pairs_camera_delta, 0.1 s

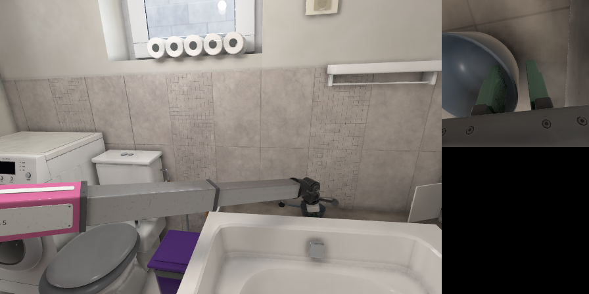R 456 340 1161, 27 86 42, -18 48 -86, 28. Camera 754, -4 -95 -31

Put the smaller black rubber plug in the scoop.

position x=+0 y=-2 z=+0 rotation rx=+0.2 ry=+0.0 rz=+0.0
